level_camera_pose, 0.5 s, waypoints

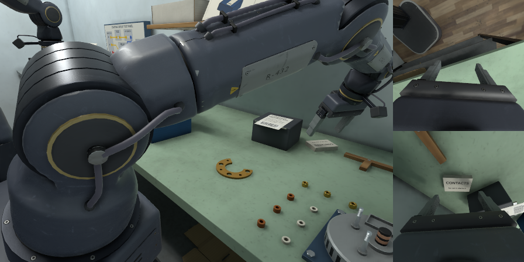R 389 254 636, -12 91 39, -96 -1 -29, 96. L -454 162 767, 0 100 0, -29 0 96, 85. Base. Camera 315, 0 38 93, 100 0 0
R597564409488591539404499471096 L386541442500600500471500596085 B500500500

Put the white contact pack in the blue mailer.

R598574408488591539404500471096
